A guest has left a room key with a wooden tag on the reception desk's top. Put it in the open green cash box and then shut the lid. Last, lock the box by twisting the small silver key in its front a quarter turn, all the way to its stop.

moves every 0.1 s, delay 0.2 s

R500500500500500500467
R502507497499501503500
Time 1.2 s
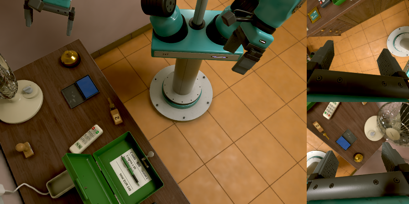C566 R423632366465585460407462500094 L556640342460585466499537593094

R505518493497502507500
R509530489494502510500
R511539486491501513500
R514545483489498512500
R516545482487494509500
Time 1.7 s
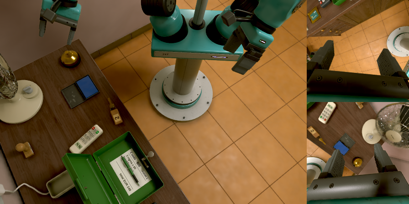C566 R425642363455577455412452505061 L556640342460585466499537593094

R517544483488491505500
R516543483490489501500
R517542483491488497500
R518543484494487493500
R518543485497487490500
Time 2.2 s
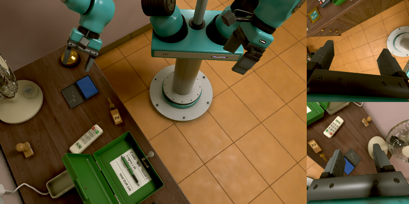C566 R434666353457561433417445503061 L556640342460585466499537593094

R517544485499487487500
R517542486501488486500
R517542487502489486500
R517540488503490486500
R517539488503490485500
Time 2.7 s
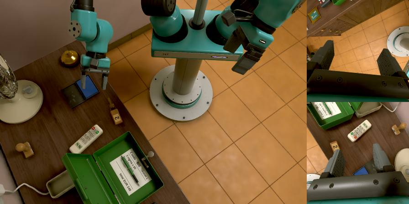C566 R445692345492565425407467482061 L556640342460585466499537593094

R517537488504490485500
R514534490504490486500
R513529491505491488500
R510521494504493491500
R506513496503495495500
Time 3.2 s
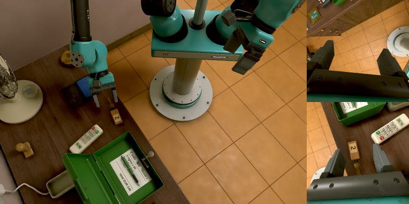C566 R454711339523569432407495463061 L556640342461585466499537593094

hold
hold
hold
R501500500
hold
R500500500
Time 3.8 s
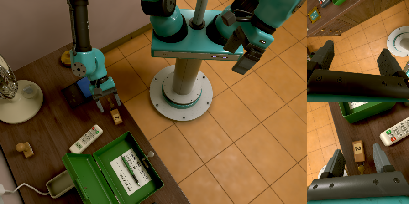C566 R455714338529570435409500459061 L556640342460585466499537593094

R501506498
R504517495
R507528493500499500500
R508533493
R506532495
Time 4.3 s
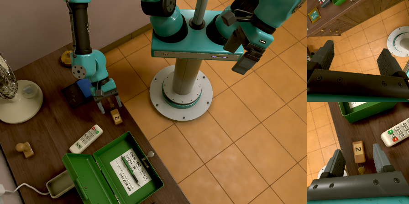C566 R457719337530570435409500459061 L556640342460585466499537593094

R503525498
R501517499
R501508500
hold
hold
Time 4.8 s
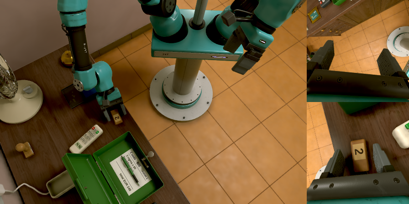C566 R459732335530569435409500458061 L556640342460585466499537593094

R500502500500500500460
R500502500500500500460
R499501500500500500460
R498501499500500501460
R500501499500500501460
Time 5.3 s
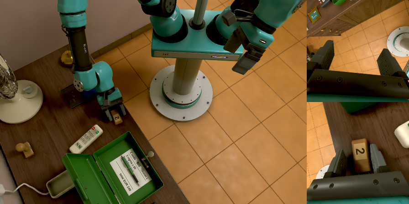C566 R459732335531569435409501458041 L556640342460585466499537593094

R499501499500500501466
R499500498
R499490497
R500477495
R501464491
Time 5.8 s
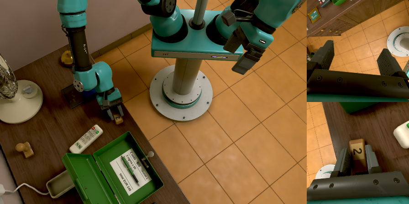C566 R459731335530570435409500458032 L556640342461585466499537593094

R502457486500501500500
R504461475499502500500
R506474464499502500500
R509486456500503499500
R509495453500503500500
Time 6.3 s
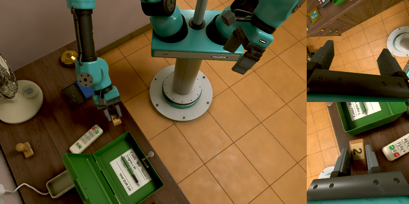C566 R461713324529569434409500459032 L556640342461585466499537593094

R509501451499503500500
R509502452499504500500
R509502452500504500500
R509501452500503500500
R509502452499503500500
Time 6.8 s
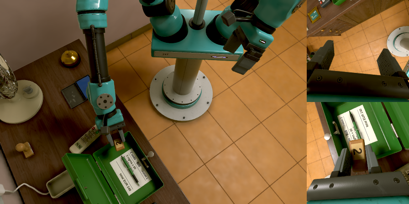C566 R465712300526570433407500464032 L556640342461585466499537593094

R508502454499503500500
R507502463500503500500
R505501473
R503501486
hold
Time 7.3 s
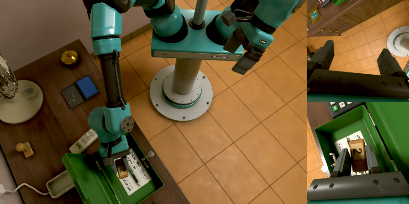C566 R469713276522570432405500469032 L556640342461585466499537593094

R499500500
R499500500
R499501500
R497510499
R493520497
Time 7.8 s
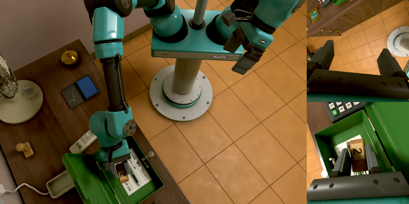C566 R469713274522570432405500469032 L556640342460585466499537593094

R491526496
R492526497
R494525498
R498520499
R499518499500501500500
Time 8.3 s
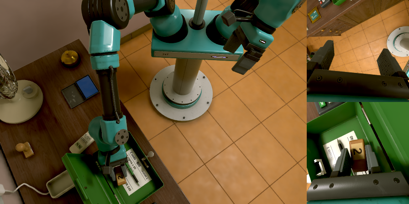C566 R466724273522570432405500469032 L556640342460585466499537593094

R499515500500501500510
R499510500500500500507
R500503500
hold
hold
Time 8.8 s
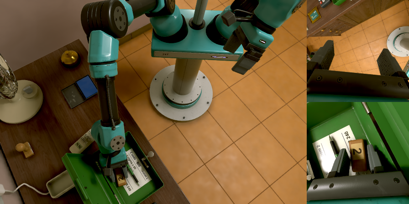C566 R465732273522570432405500469039 L556640342460585466499537593094

hold
R501487500
R502472501
R505461503499500500500
R507457505498500501512
R505459503494499505500
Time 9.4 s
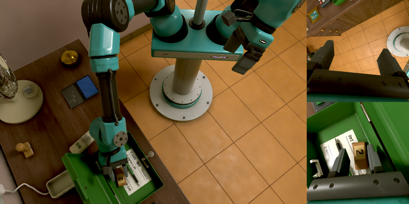C566 R466724273522570432405500469039 L556640342460585466499537593094

R501466498489499509500
R498471496488500511500
R496472495487500513500
R494475494488500513500
R493477494489501514500
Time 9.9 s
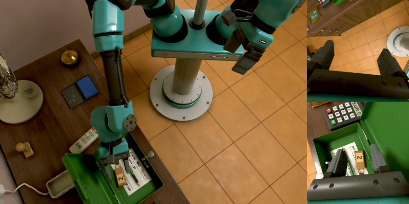C566 R467704273514560421406482470051 L556640342460585466499537593094

R493477494490503515500
R492479494491505515500
R491481494493506515500
R490483494495507515500
R490485495499509514500
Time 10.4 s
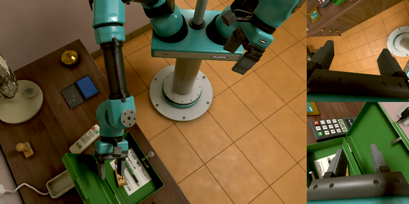C566 R463692269495544411415452480051 L556640342460585466499537593094

R490487495502511514500
R490488495506511513500
R490490495509509511500
R490491495512508509500
R490492495514507507500
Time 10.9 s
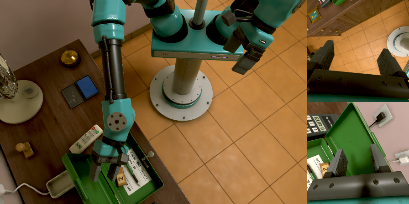C566 R457684266468542415428431493051 L556640342461585466499537593094

R490493495516504504500
R491493495517501501500
R491494494518498499500
R492495494517494497500
R492499493514492495500
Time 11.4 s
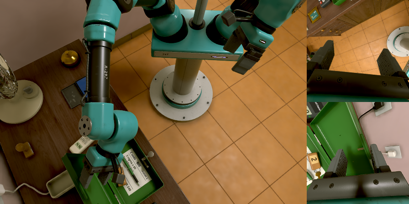C566 R452679263457560433433428479051 L556640342460585466499537593094

R491502492512490494500
R490514491508492495500
R489522492503496498500
R490526493
R491522494500500500500
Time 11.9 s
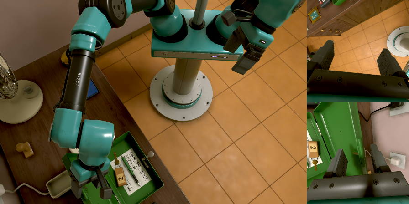C566 R446682259470577443433441456051 L556640342460585466499537593094

R494514496
hold
R500500500
hold
hold
R502502500
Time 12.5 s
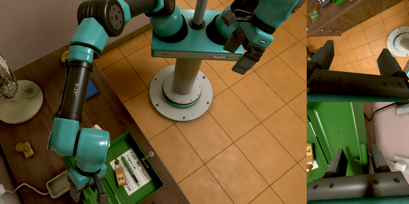C566 R443690257470577443433441455051 L556640342460585466499537593094

R504505501
R509502505
R514497509500500501500
R520496514500501503500
R525496518500502504487
R529497521501502504500
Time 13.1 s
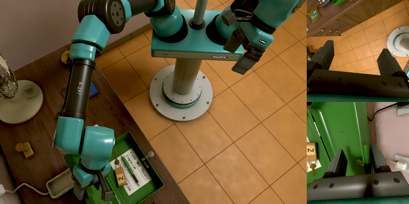C566 R447689260469576443434440456052 L556640342460585466499537593094

R532500523501503505500
R532503523500504507500
R533502524500504508507
R533507523499504509500
R532515523499505510500
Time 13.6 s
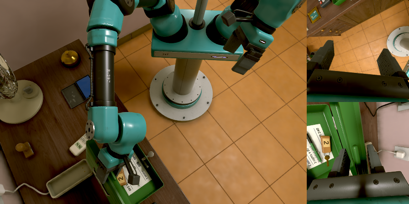C566 R462688270459572444438433459039 L556640342460585466499537593094

R529524521499506510500
R525531519499506510500
R521536516499505509500
R519538514499505509500
R515533511499505508500
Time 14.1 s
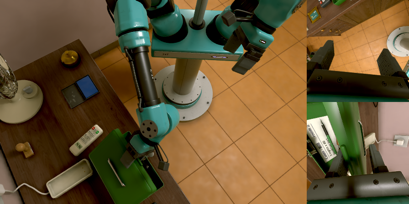C566 R478698282443563447448422465046 L556640342461585466499537593094

R513529510499505508500
R511521509499504506500
R511515508499503505500
R511508507
R512506508500501501473
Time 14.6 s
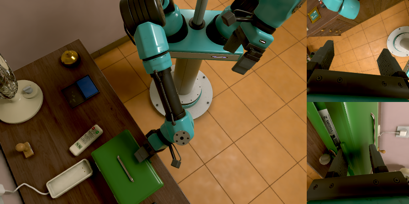C566 R487715288430552451457415471046 L556640342461585466499537593094

R515501511499500501500
R519500513498500503500
R517505511495500507500
R514514509493500512500
R512519508491500514500
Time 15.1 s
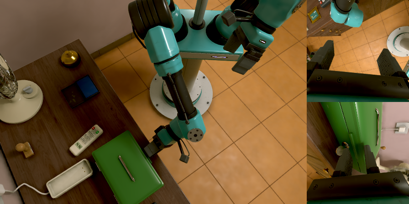C566 R494717293427548451460412474023 L556640342460585466499537593094

R512518508491500514500
R510515506493500511500
R508512505494500508500
R504506503496500505500
hold
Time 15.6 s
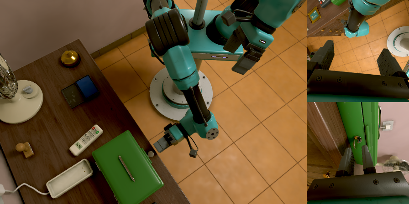C566 R501726298419521445483402488019 L556640342461585466499537593094

hold
R500500500
R499500499
R492501494
R483502487
R479503484
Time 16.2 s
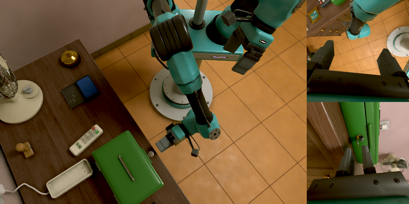C566 R502727298418517445486402490019 L556640342460585466499537593094

R481504487
R489502492
hold
R500500500
R500500500500500500480
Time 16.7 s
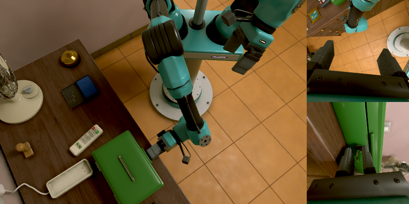C566 R493728292418517445486402490019 L556640342460585466499537593094

R500500500
hold
hold
hold
hold
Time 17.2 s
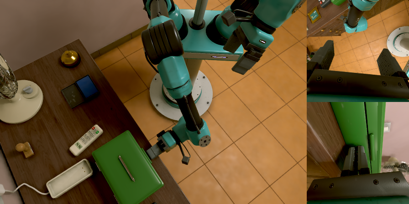C566 R493728292418517445486401491005 L556640342460585466499537593094

hold
hold
R500501500493502492500
R500501500483504486500
R500501500473507479500
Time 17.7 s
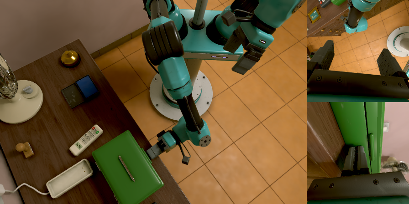C566 R493728292418515444484401496004 L556640342460585466499537593094

R500501500466508474500
R500501500463508472500
R500501500460508470500
R500501500461508471500
R500501500464507473500
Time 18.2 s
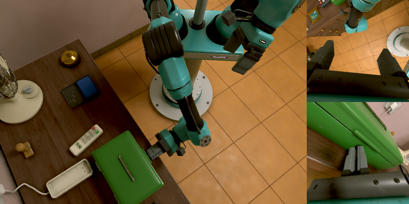C566 R493728292418515445453428551004 L556640342460585466499537593094

R500501500467506475500
R500501500473504478500
R500501500479502483500
R500501500485503488500
R500500500493502493500
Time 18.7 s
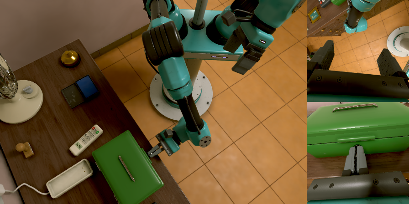C566 R493728292418516445444499583002 L556640342460585466499537593094

hold
R500500500498501497500
hold
R500500500498501497515
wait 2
R500500500
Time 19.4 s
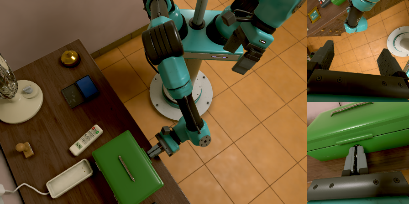C566 R493728292418517445445507583011 L556640342460585466499537593094

R501500501500500499540
R508499505500500500540
R516497510500500500533
R522495515
R525494518
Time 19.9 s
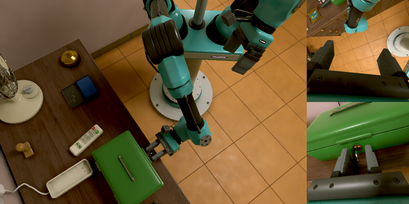C566 R494728293418517445446508584036 L556640342460585466499537593094

R522495515
R515497510
R507499505
hold
hold
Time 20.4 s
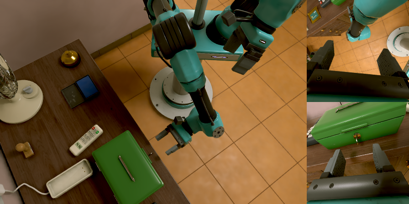C566 R506726300418518445446508584060 L556640342460585466499537593094

hold
hold
hold
hold
hold
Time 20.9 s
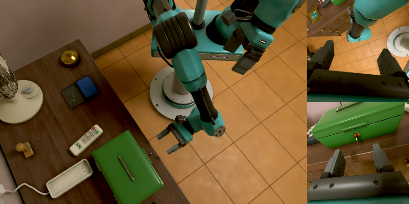C566 R506726301418518445446508584060 L556640342460585466499537593094

hold
hold
hold
hold
hold
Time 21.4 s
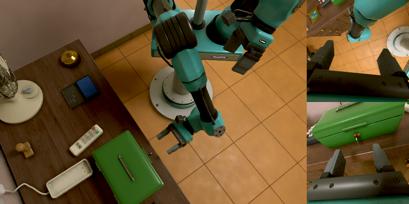C566 R506726301418518445446508584060 L556640342460585466499537593094

done
